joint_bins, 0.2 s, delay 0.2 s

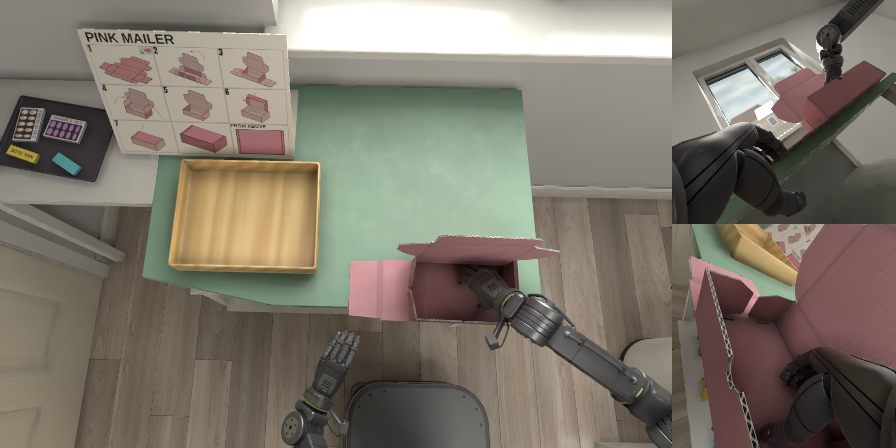R joints 20 28 -55 106 17 -59 26, 433 -38 795, 0 1 -100, 84 55 1, 54, tips 11 5 104, 18 73 105, 4 72 105, -11 74 102, -23 74 92. L joints -28 1 20 79 133 -64 -136, 316 225 749, 77 -38 -52, -46 24 -86, 46, tips 13 -14 105, 18 -71 105, 4 -74 105, -10 -74 102, -22 -72 92. Torso joints 775. Base. Camera 282 252 1829, 28 1 -96, 2 -100 0

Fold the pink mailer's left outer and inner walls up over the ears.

128 128 128 128 128 128 128 167 128 128 128 128 128 128 128 128 128 128 128 128 128 128 128 119 143 115 163 121 143 158 168 128 128 128 128 128 128 128 128 128 128 128 128 128 128 128 128 128 128 128
